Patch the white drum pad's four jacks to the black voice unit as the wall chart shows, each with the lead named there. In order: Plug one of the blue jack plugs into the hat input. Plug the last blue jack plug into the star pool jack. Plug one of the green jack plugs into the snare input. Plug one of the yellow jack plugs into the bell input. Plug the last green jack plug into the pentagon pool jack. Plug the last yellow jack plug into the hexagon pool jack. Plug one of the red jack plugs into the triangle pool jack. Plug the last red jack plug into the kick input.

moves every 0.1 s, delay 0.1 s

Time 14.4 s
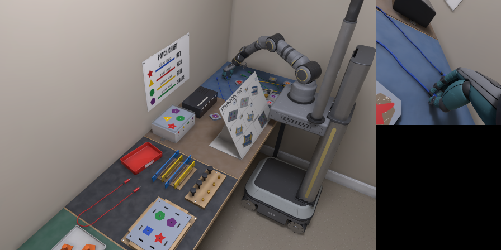C540 R567772702500600500400500491005t513530604i521546606m505548605e623682649

R500498500
R500488500
R500473499
R498455493501498501500
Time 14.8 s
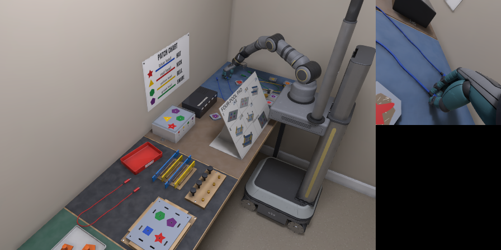C540 R567771702500600500400500491005t512530604i520546605m505548605e623681649

R497444484501495503500
R494443469504489506500
R492450455506484509500e511450472
R489461442508480511500
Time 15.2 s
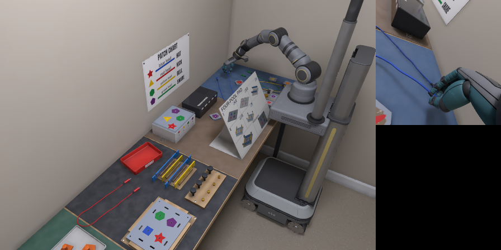C540 R566756698497600502401498486005t512530604i520546605m505548605e625669644

R487470434510478512500
R486476430511476512500
R486479428512476512500
R486482428512476511500
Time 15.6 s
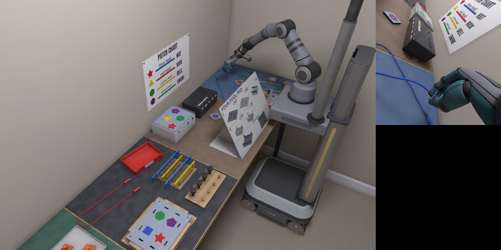C540 R562745679483598511408488464005t512530604i520546605m505548605e629655635

R486486427512476509500
R485493427510475507500
R485501428508475504500
R485510429505476501500
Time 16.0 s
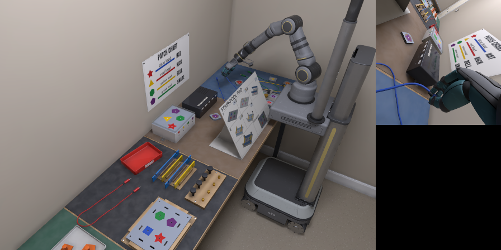C540 R557740656469593517422485439005t512530604i520546605m505548605e634647626

R485516431503476499500
R484521431502476498500
R484523432501476498500
R485525433501477498500
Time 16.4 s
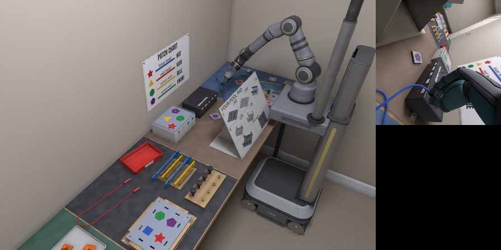C540 R552744633464592513441489420005t512530604i520546605m505548605e630647623

R486525435501478498500
R487526442501480499500e473517494
R489524452501483499500
R493517468501489500500
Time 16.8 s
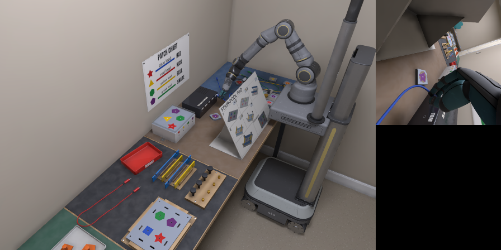C540 R547752612464593506463491408005t512530604i520546605m505548605e622651622

R497509483500494500500
hold
hold
hold
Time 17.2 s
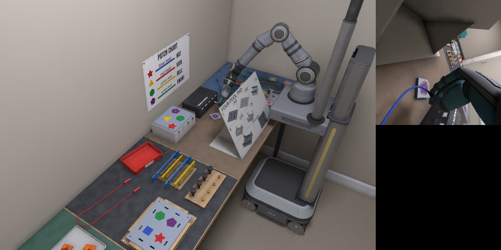C540 R546756604464593503472492404005t512530604i520546605m505548605e618655621

hold
hold
hold
R500499502
